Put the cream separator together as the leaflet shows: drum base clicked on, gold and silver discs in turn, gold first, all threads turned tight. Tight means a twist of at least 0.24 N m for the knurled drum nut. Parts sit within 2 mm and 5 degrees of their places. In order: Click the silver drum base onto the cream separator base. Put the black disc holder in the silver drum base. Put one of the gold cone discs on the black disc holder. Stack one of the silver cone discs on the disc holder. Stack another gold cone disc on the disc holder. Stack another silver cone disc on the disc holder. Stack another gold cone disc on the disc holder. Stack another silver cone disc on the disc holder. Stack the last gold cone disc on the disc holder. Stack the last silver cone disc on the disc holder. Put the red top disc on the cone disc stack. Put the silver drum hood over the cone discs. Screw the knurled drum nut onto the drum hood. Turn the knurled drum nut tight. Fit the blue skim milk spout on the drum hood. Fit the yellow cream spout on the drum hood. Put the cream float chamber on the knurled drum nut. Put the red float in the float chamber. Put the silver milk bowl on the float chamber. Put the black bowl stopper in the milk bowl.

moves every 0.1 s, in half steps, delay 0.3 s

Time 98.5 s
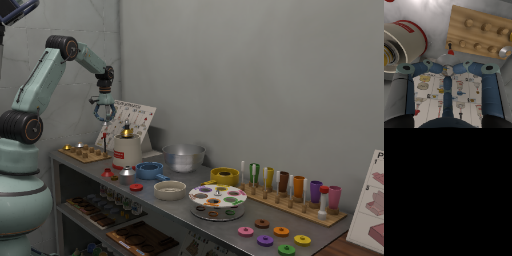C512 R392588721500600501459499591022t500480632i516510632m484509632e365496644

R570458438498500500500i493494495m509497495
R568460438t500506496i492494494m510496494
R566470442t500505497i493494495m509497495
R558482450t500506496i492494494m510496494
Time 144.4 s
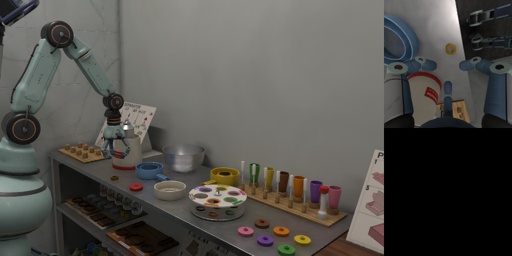C512 R414621647499600500400499504048t500468633i528516633m472516633e374488620

R500520498500498500500
R500508500
R500502500
hold
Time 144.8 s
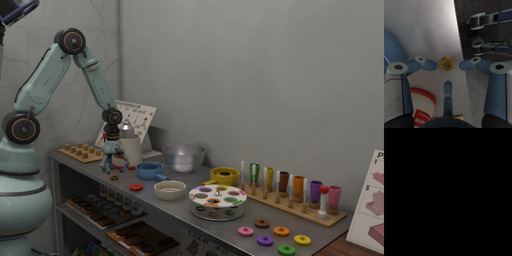C512 R414633644500600500400500503048t500468633i528516633m472516633e380493624

hold
hold
hold
R502516504
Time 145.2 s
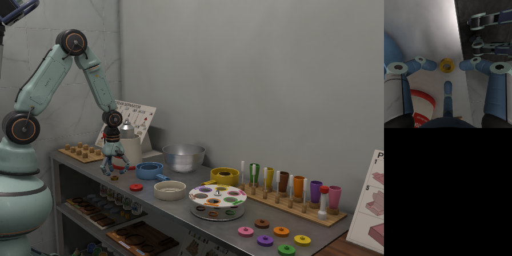C512 R414634644500600500400500502048t500468633i528516633m472516633e381493624

R502530506
R502534504
R500526500
R498514498
R500504500
